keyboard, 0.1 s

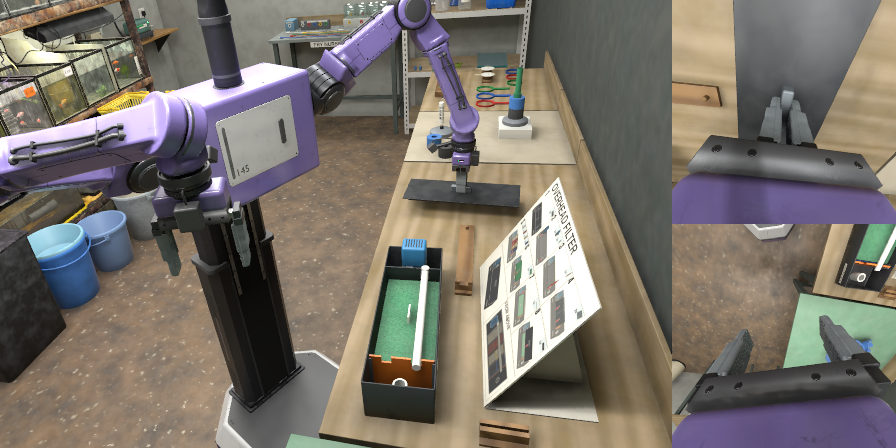R -229 412 586, 0 100 0, 100 0 9, 94. L 308 722 1301, 0 100 0, 32 0 95, 13. Base. Camera 791, -5 53 85, 100 10 0

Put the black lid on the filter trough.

L> a10 r14 s17 e3 x12
